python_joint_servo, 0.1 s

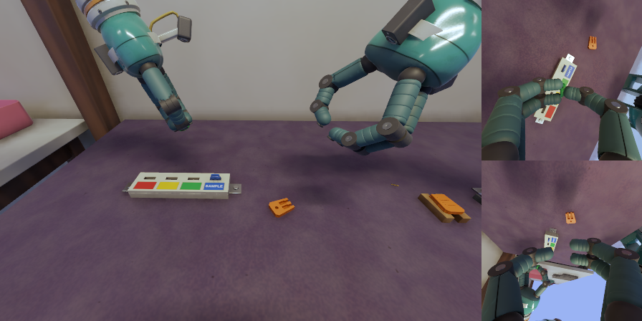R joints 63 67 -53 116 -83 62 40, 410 -112 128, 1 55 -84, -96 -23 -16, 22, tips 0 -20 129, 12 19 131, -12 19 130. L joints 82 56 -72 98 -75 67 -101, 460 90 111, -10 -40 -91, -89 -38 26, 1, tips 0 11 130, 12 -7 131, -12 -7 130. Torso joints 473. Base. Head 0 36. Camera 195 0 240, 81 0 -59, 0 -100 0
right.servo_j([1.104, 1.168, -0.925, 2.031, -1.442, 1.090, 0.706])
right.gripper.move(0.022)
right.move_thumb(0.000, -0.020, 0.129)
right.move_index(0.012, 0.019, 0.131)
right.move_middle(-0.012, 0.019, 0.130)
left.servo_j([1.440, 0.985, -1.261, 1.703, -1.315, 1.171, -1.759])
left.gripper.move(0.001)
left.move_thumb(0.000, 0.011, 0.130)
left.move_index(0.012, -0.007, 0.131)
left.move_middle(-0.012, -0.007, 0.130)
torso.move(0.473)
base.move(0.000, 0.000, 0.000)
head.move(0.001, 0.629)

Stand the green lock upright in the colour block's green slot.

right.servo_j([1.045, 1.304, -0.907, 2.113, -1.423, 1.103, 0.697])
right.move_thumb(0.000, -0.020, 0.130)
right.move_index(0.012, 0.018, 0.130)
right.move_middle(-0.012, 0.019, 0.131)
left.servo_j([1.506, 0.936, -1.353, 1.796, -1.543, 1.204, -1.772])
left.gripper.move(0.000)
left.move_thumb(0.000, 0.008, 0.127)
left.move_index(0.012, -0.003, 0.128)
left.move_middle(-0.012, -0.005, 0.129)
head.move(0.000, 0.626)
